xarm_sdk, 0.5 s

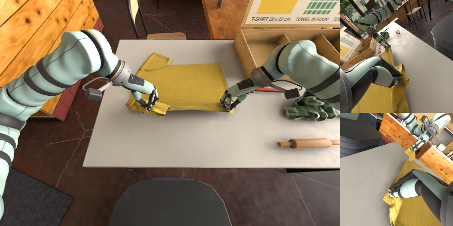R 446 -213 815, -21 0 -98, 2 100 -1, 0, tips 13 33 106, 19 45 106, 4 46 106. L 423 71 861, -20 0 -98, -16 99 3, 0, tips 9 -35 104, 18 -43 106, 3 -47 105. Base. Head 0 46. Camera 218 -1 1212, 46 0 -89, 0 -100 0
right.set_servo_cartesian([445.7, -213.3, 814.6, -179.5, -11.8, 178.8])
right.set_gripper_position(0)
right.move_thumb(12.6, 33.0, 106.0)
right.move_index(18.6, 44.8, 106.3)
right.move_middle(3.9, 46.0, 106.3)
left.set_servo_cartesian([423.5, 70.8, 860.6, 178.2, -11.3, -170.5])
left.set_gripper_position(0)
left.move_thumb(9.3, -35.4, 104.2)
left.move_index(17.7, -42.7, 105.7)
left.move_middle(2.7, -47.0, 105.1)
base.move(0.0, 0.0, 0.0)
head.move(-0.1, 45.9)

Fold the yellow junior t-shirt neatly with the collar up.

right.set_servo_cartesian([431.8, -213.8, 805.6, -179.7, -7.9, 178.8])
right.move_thumb(16.5, 68.0, 88.1)
right.move_index(15.4, 22.1, 94.1)
right.move_middle(4.2, 33.3, 99.5)
left.set_servo_cartesian([389.1, 69.7, 840.1, 178.8, -6.8, -171.7])
left.move_thumb(16.9, -64.9, 88.7)
left.move_index(15.7, -21.9, 95.1)
left.move_middle(4.5, -37.0, 100.3)
base.move(0.0, 0.2, 0.0)
